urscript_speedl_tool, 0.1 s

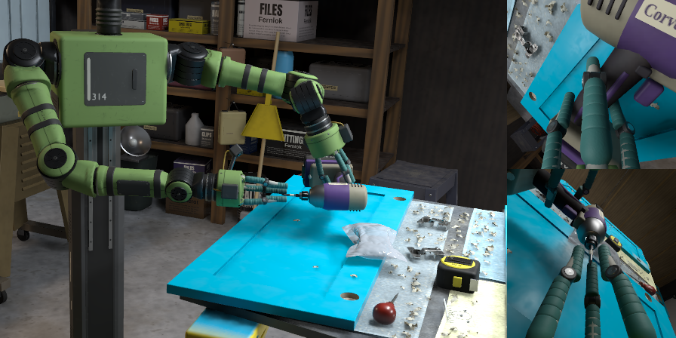R 88 459 1528, 100 1 -2, 1 -94 -35, 21. L 240 458 1610, 46 89 0, -57 30 -77, 53. Camera 578, 1 26 97, 100 -5 0

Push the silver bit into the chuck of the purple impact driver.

speedl(in_tool([0.003, 0.000, -0.057, 0.00, 0.00, 0.00]), a=5) # right
rq_move(203) # right
speedl(in_tool([0.000, 0.000, 0.000, 0.00, 0.00, 0.00]), a=5) # left
rq_move(145) # left
